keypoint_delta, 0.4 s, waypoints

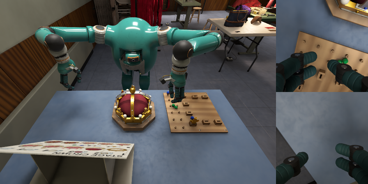R -366 449 539, 0 100 1, -45 1 -89, 40, tips 0 -29 145, 12 28 146, -12 28 146. L 167 446 418, 2 100 -9, -24 9 97, 15, tips 0 17 145, 12 -15 147, -12 -16 147. Base. Camera 1421, -1 70 72, 100 2 0

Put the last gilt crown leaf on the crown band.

R500500500502500504498500496t500500500i500500500m500500500 L615547452505500506488499495t500500500i500500500m500500500
